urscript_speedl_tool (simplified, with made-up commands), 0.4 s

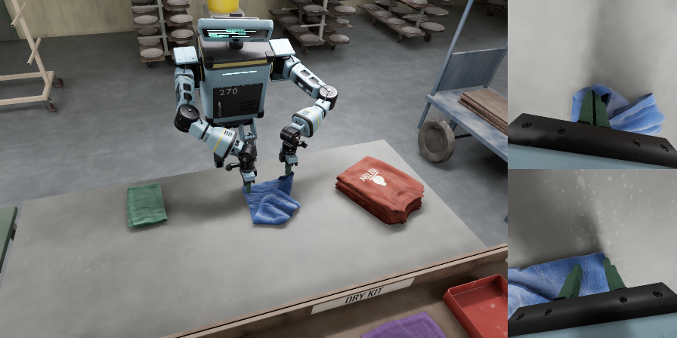R -3 1188 1209, 2 100 -4, -28 4 96, 38. L 194 1126 1260, 3 100 -9, 27 -9 -96, 2. Base. Camera 2004, 2 66 75, 100 -3 0

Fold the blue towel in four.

right: speedl(in_tool([0.000, -0.007, 0.001, 0.00, 0.00, 0.01]), a=5)
right: rq_move(190)
left: speedl(in_tool([0.000, 0.000, 0.000, 0.00, 0.00, 0.00]), a=5)
left: rq_move(255)
set_base([0.000, 0.000, 0.000])
